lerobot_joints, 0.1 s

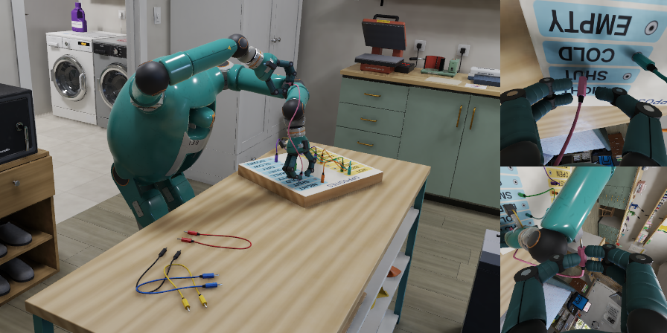R joints 124 77 -64 119 95 -48 11, 513 -24 377, 50 69 -53, 9 57 82, 5, tips 0 -13 130, 12 10 130, -12 10 130. L joints 110 30 -74 76 75 -83 -39, 593 -36 69, 25 -2 -97, 34 94 7, 29, tips 0 24 130, 12 -23 131, -12 -22 131. Torso joints 396. Base. Camera 1202 -1532 705, -45 82 -35, 87 50 6
{"right_j1.pos": 123.6, "right_j2.pos": 77.3, "right_j3.pos": -63.5, "right_j4.pos": 118.8, "right_j5.pos": 94.8, "right_j6.pos": -48.4, "right_j7.pos": 11.4, "right_grip.pos": 4, "right_thumb_x.pos": 0.0, "right_thumb_y.pos": -12.9, "right_thumb_z.pos": 130.1, "right_index_x.pos": 11.5, "right_index_y.pos": 9.6, "right_index_z.pos": 130.5, "right_middle_x.pos": -11.5, "right_middle_y.pos": 9.5, "right_middle_z.pos": 130.5, "left_j1.pos": 110.2, "left_j2.pos": 29.6, "left_j3.pos": -73.9, "left_j4.pos": 76.4, "left_j5.pos": 74.9, "left_j6.pos": -83.3, "left_j7.pos": -38.9, "left_grip.pos": 23, "left_thumb_x.pos": 0.0, "left_thumb_y.pos": 23.8, "left_thumb_z.pos": 130.0, "left_index_x.pos": 11.5, "left_index_y.pos": -22.5, "left_index_z.pos": 130.6, "left_middle_x.pos": -11.5, "left_middle_y.pos": -22.1, "left_middle_z.pos": 130.5, "t1.pos": 396.0, "forward.pos": 0.0, "left.pos": 0.0, "turn_left.pos": 0.0}

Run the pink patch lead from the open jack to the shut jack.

{"right_j1.pos": 123.6, "right_j2.pos": 77.3, "right_j3.pos": -63.5, "right_j4.pos": 118.8, "right_j5.pos": 94.8, "right_j6.pos": -48.4, "right_j7.pos": 11.4, "right_grip.pos": 0, "right_thumb_x.pos": 0.0, "right_thumb_y.pos": 3.0, "right_thumb_z.pos": 119.0, "right_index_x.pos": 11.5, "right_index_y.pos": -3.5, "right_index_z.pos": 122.5, "right_middle_x.pos": -11.5, "right_middle_y.pos": -2.5, "right_middle_z.pos": 122.5, "left_j1.pos": 110.2, "left_j2.pos": 29.6, "left_j3.pos": -73.9, "left_j4.pos": 76.5, "left_j5.pos": 74.7, "left_j6.pos": -83.2, "left_j7.pos": -38.7, "left_grip.pos": 22, "left_thumb_x.pos": 0.0, "left_thumb_y.pos": 21.3, "left_thumb_z.pos": 129.5, "left_index_x.pos": 11.5, "left_index_y.pos": -20.1, "left_index_z.pos": 130.5, "left_middle_x.pos": -11.5, "left_middle_y.pos": -19.6, "left_middle_z.pos": 130.6, "t1.pos": 396.0, "forward.pos": -0.1, "left.pos": 0.0, "turn_left.pos": 0.0}
